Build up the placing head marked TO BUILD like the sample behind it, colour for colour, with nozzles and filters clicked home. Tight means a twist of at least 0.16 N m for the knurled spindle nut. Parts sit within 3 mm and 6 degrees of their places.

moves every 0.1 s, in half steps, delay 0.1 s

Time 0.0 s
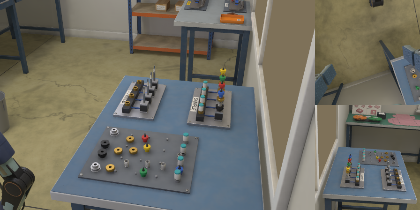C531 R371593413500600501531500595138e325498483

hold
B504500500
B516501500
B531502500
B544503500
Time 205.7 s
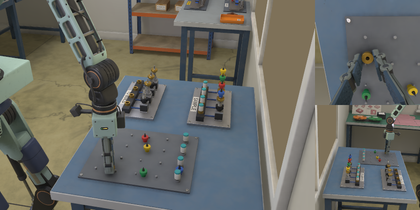C531 R465667442500600500493500600025e422525467

R503464508500424500500
R507452532500412500500
R514450559500414500500
R520452576500414500500
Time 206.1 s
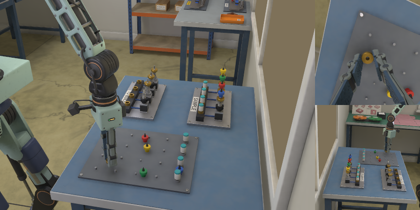C531 R466660445500600500450500586025e416520465

R522458583500412500500
R522464586500412500500
R523464588500412500500
R523466588501414501500
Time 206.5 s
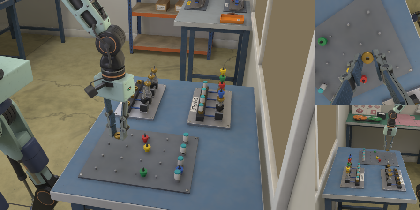C531 R471650462501600500407501536025e412515470

R525468589501414501500
R525472589500414500500e504498518
R523474593500412500500e509500520
R525474592501414499500
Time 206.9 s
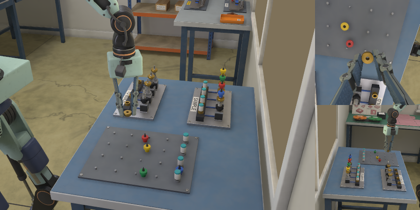C531 R476643482500600500405500470025e412514473

R523476590500412500500
R523478590500412500500
R523480593500414500500
R523486590503412500500
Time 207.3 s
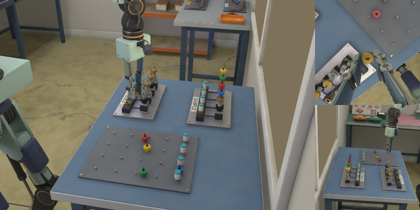C531 R481638502500600499444499417025e415516476

R522494580503412500500
R516504561500412500500
R510510538500420500500
R504508516501452499500
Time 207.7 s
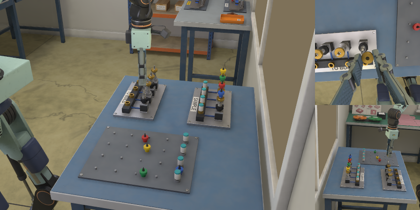C531 R486636518500600500500500400025e423522478

R500502503501482499500
hold
R500500500
R500502500
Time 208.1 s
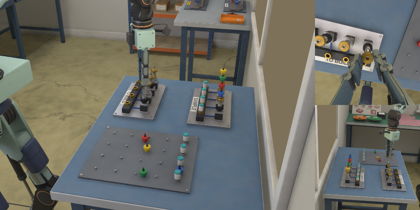C531 R487637521500600500530500405025e424524477

R500506500
R500512500
R500514500
R500514500
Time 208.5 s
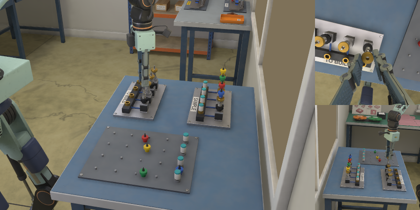C531 R487639521500600500530500405025e425525477

R500516500
R500518500
R500518500
R500518500
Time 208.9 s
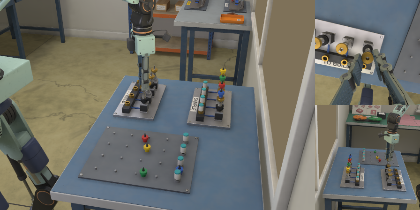C531 R487643521500600500530500405025e426526477

R497516500
R497512500
hold
R497504500
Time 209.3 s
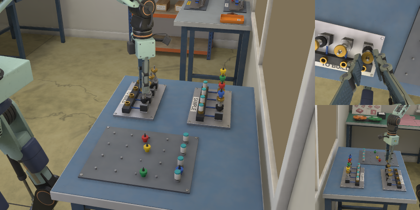C531 R487645521500600500530500405025e428527477

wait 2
R497504500501546501500
R497504500501592501500
R497504500501608501500
R497504500501610501500
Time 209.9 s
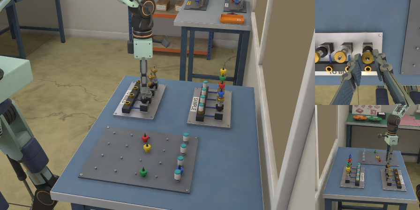C531 R487645521500600501507501400025e427526480

R497504500500610503500
R499504501501610501500
R499504501501610501500
R499504501501610501500
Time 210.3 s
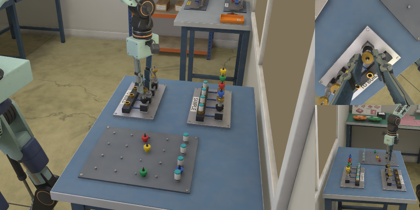C531 R487645521501600500424501435025e425523488

R499504501500612500500
R499504501500610500500
R499504501501610501500
R499504501501610501500
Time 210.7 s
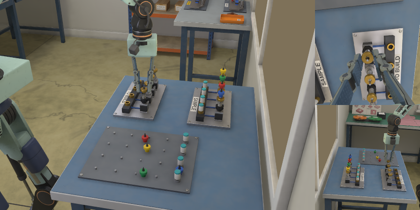C531 R487645521501600500401501512025e423521495

R499504501500610500500
R500504500500610500500e492500542
R500504500501610501500
R500504500501612501500
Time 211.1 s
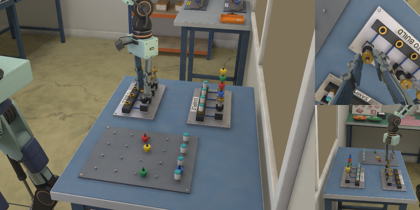C531 R486646521500600500441501581025e421520503

R500504500500610500500
R500504500500610500500
R500504500501612501500
R500504500500612500500
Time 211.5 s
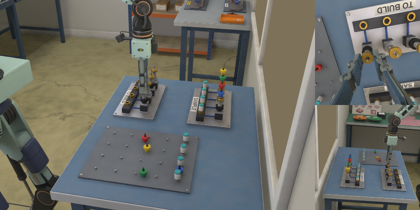C531 R486646521500600500520500598025e419521510

R500504497500610500500
R500504497501610499500
R500504497501610499500
R500504497500610500500
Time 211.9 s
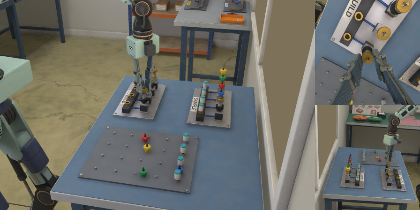C531 R487646521500600500586500551025e418522517

R499504499500610500500
R499504499500610500500
R497504497500612500500
R497504497500610500500
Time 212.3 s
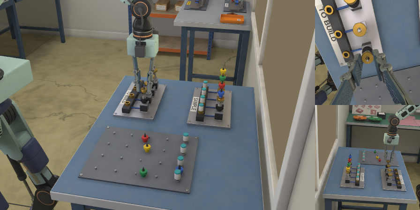C531 R487646521500600501596500471025e416524524

R497504497500610500500e492520542
R497504497499610501500
R497504497499612501500
R497504497500604500500
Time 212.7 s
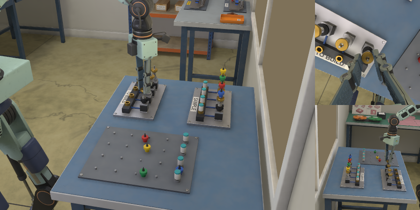C531 R487646521501600501553500415025e414527533

R497502497500566500500
hold
hold
hold
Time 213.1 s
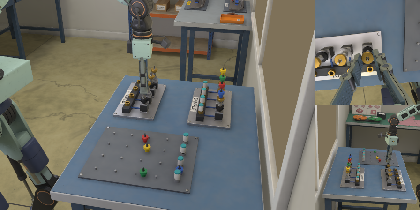C531 R487646521501600500496500400025e413530537

R496502499500500503510
hold
hold
hold
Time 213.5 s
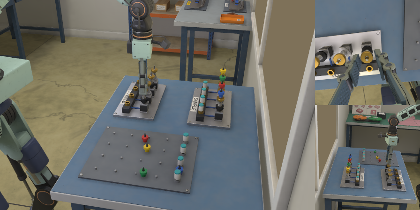C531 R486646521500600500496500400035e413530537

R501500501500476500500
R501500501500432500500
R501500499500402500500
R501500499500392500500
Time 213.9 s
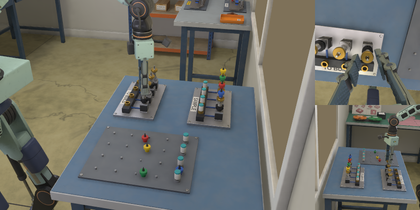C531 R486646521500600500519500402035e414529535

R500500500500392500500
R501500501500392500500
R500500500500392500500
R500500500500392500500
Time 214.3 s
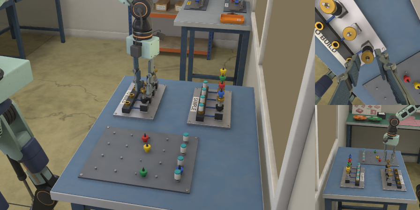C531 R487646521500600500590500456035e416525527

R500500500500390500500
R500498500500390500500
R500500500500392500500e505492472
R500500500500392500500
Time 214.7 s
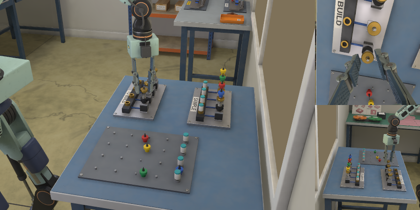C531 R487646521500600500593500537035e417522519

R500500500499392501500
R500500500499390501500
R500500500500392500500
R500500500500392500500
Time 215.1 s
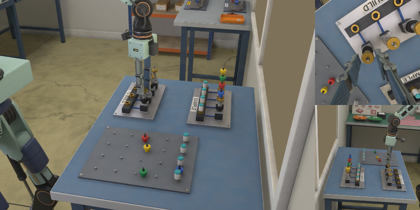C531 R487646521500600499535501594035e419521513

R500500500500392500500
R500500500500392500500
R500500500500390500500
R500500500500392500500
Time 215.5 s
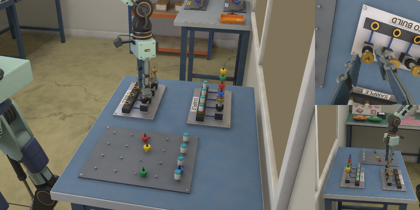C531 R487646521500600500455501589035e420521505

R500500500500392500500
R499500499499392501500
R499500499499392501500
R500500503500392500500
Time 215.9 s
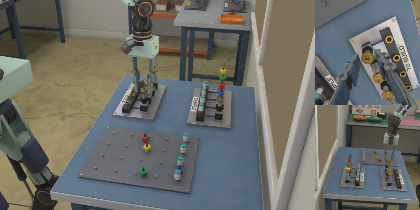C531 R486646521500600500404500527035e422521497

R501500501500392500500e507506473
R500502500500392500500
R500502500500392500500
R499500499500392500500
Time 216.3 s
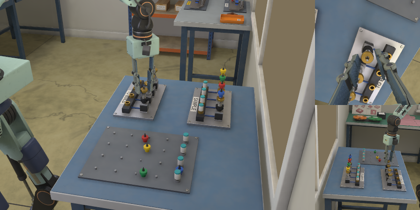C531 R487646521500600500415500447035e424523491

R500500500500390500500
R500500500500392500500
R500500500500392500500
R500500500500392500500
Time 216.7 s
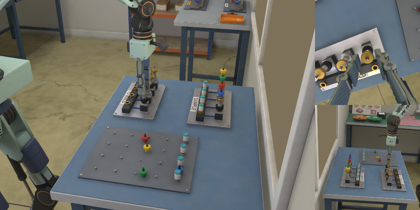C531 R487646521500600500482500402035e426525483

R500500500500416500500
R500500500501460499500
hold
R500500500500500500500
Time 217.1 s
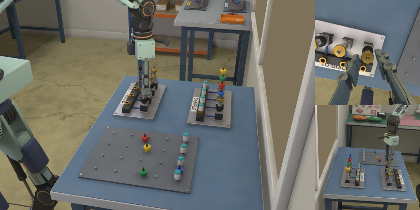C531 R487646521500600500530500405035e428528477

hold
hold
R500500500500500500484
hold
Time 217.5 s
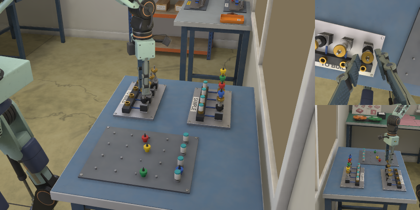C531 R487646521500600500530500405035e428528477

hold
hold
hold
hold
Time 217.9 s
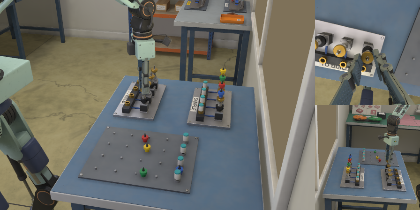C531 R487646521500600500530500405026e428528477

R500500500500526500490
R500500500500570500500
R500500500500598500500
R500500500501608501500
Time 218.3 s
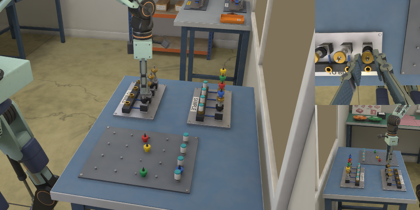C531 R487646521500600500506500400025e427527479

R500500500501608501500
R500500500500608500500
R500500500500610500500
R500500500500608500500
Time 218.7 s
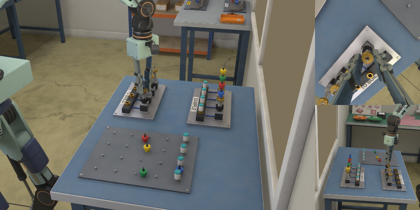C531 R487646521500600500423500436025e425524487

R500500500500608500500
R499500499500610500500
R499500499500608500500
R499500499500608500500
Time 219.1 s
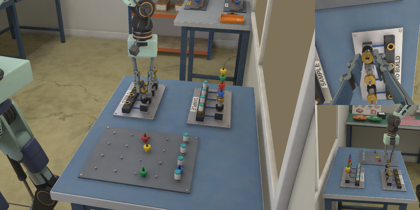C531 R487646521500600500400500503025e423522494

R499500499500608500500e490494541
R499500499500610500500
R499500499500608500500
R499500499500606500500
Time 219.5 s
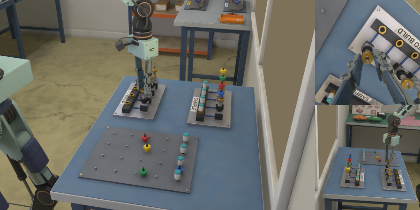C531 R487646521500600500435500576025e421521503

R499500499500608500500
R499500499501610501500
R499500499501608501500
R499500499500608500500
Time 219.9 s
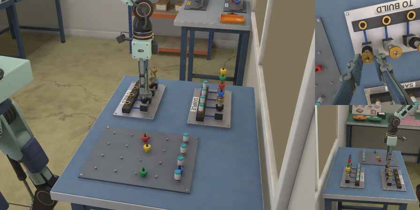C531 R487646521500600500521500598025e420521510

R499500499501610499500
R499500499501608499500
R499500499500608500500
R497500500500608500500
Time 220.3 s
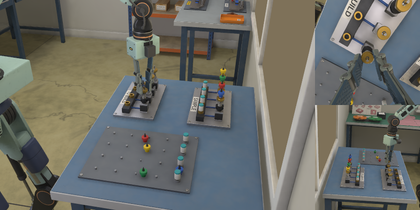C531 R487646521499600500586500551025e418522517

R497500500500608500500
R499500499500608500500
R499500499500608500500
R499500499500610500500
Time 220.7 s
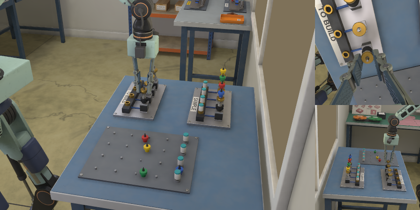C531 R487646521499600500596501471025e417524524

R499500499500610500500e489518542
R499500499500608500500
R499500499500610500500
R499500499500608500500
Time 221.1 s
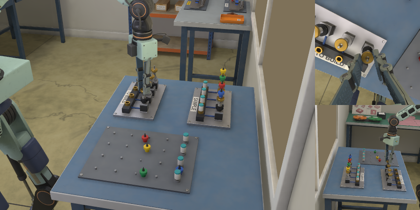C531 R487646521500600501551501414025e414527532

R499500499500582500500
R499500499500538500500
R499500499500510500500
hold
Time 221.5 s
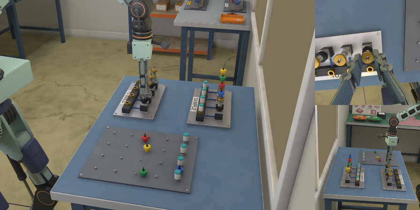C531 R487646521500600500495500400025e413530537

hold
R499500499500500500510
hold
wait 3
R499500499500498500500
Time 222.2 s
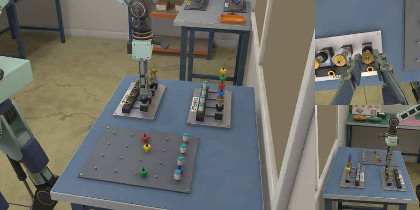C531 R487646521500600500494500400025e413530538

hold
hold
R500500500500474500500
R500500500500430500500
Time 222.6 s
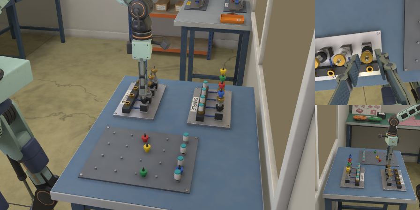C531 R486646521500600500498500400035e413530537

R500500500500402500500
R501500501500394500500
R501500501499392501500
R500498500499392501500
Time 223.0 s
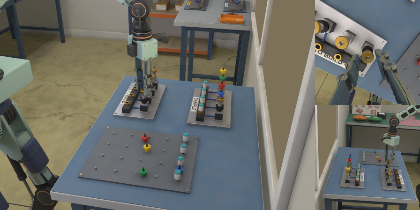C531 R486647521500600500565500424035e415527531

R500500500500390500500
R501500499500390500500
R500500500500392500500
R501498501500392500500
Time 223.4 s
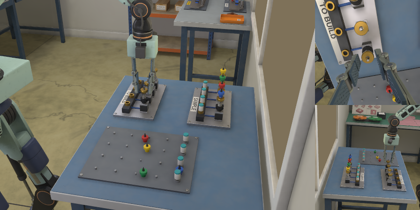C531 R486647521500600500600500497035e416524523

R500500500500394500500
R500500500500392500500
R500500500500390500500
R500500500500392500500e507496473
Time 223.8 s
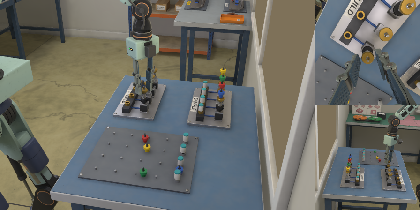C531 R487646521500600500577500564035e418522516

R500500500499392501500
R500500500499392501500
R500500500500392500500
R500500500500392500500
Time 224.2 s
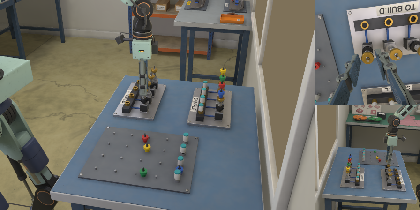C531 R487646521500600499505501600035e420521509

R500500500500392500500
R500500500500392500500
R499500499500392500500
R499500501500392500500
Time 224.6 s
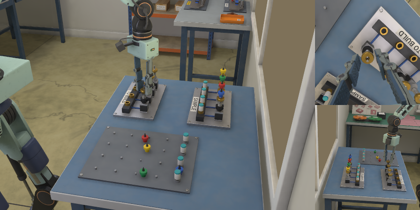C531 R487646521500600500423500564035e421521502

R500500500500392500500
R500500500500390500500
R500500500500392500500
R500500500499392499500
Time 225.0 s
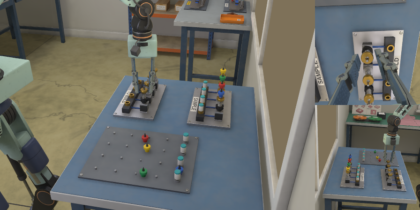C531 R486646521500600500401500486035e423522494

R500500500499392499500
R500500500500392500500
R500502500500392500500e510512470
R500502500500392500500
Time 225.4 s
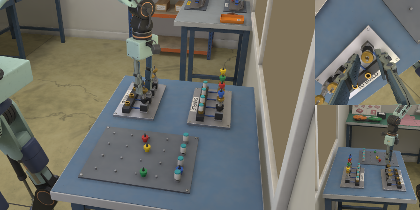C531 R487646521500600500444500417035e425524486

R499500501500390500500
R500500500500392500500
R501500499499418499500
R500500500500460500500
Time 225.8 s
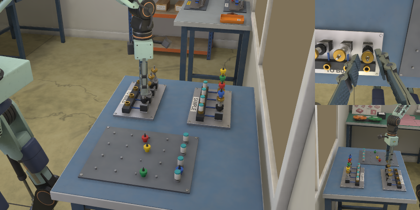C531 R486646521500600500520500402035e427527479

hold
hold
hold
R500500500500500500484
hold
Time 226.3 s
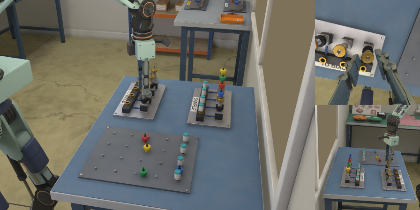C531 R486646521500600500530500405035e428528477

hold
hold
hold
hold
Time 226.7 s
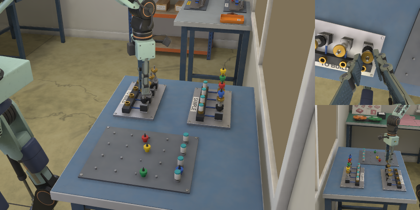C531 R487646521500600500530500405026e428528477

R500500500500526500500
R500500500500570500490
R500500500500600500500
R500500500500608500500
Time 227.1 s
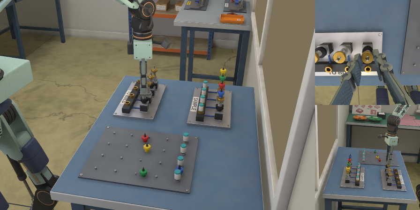C531 R487646521500600500496500400025e427527479

R500500500500608500500
R500500500500608500500
R500500500500608500500
R500500500500608500500
